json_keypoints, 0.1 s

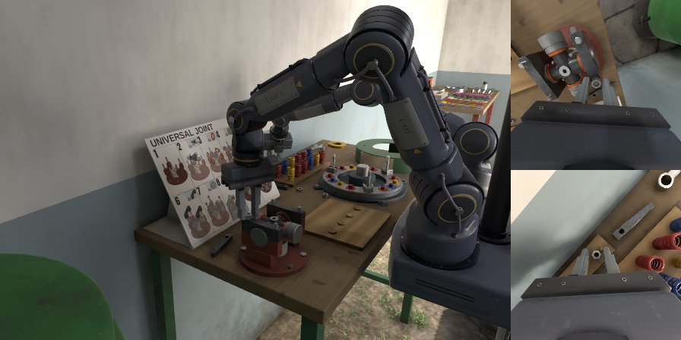R 749 -252 895, 35 -31 -88, -67 -74 0, 27. L 438 343 982, 0 -1 -100, 43 90 -1, 24. Base. Camera -43 1003 1375, 54 -77 -34, -82 -58 1
{"right": {"points": [707.6, -214.8, 1000.8, 765.0, -234.9, 894.7, 733.3, -269.8, 894.6]}, "left": {"points": [437.9, 344.0, 1102.1, 447.0, 363.1, 981.9, 428.1, 323.1, 982.2]}, "base": [0.0, 0.0, 0.000]}

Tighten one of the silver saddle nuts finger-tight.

{"right": {"points": [707.6, -214.9, 1000.9, 765.0, -235.0, 894.8, 733.3, -269.8, 894.7]}, "left": {"points": [437.8, 344.1, 1101.9, 443.7, 356.3, 981.7, 431.2, 329.9, 982.0]}, "base": [0.0, -0.1, 0.000]}
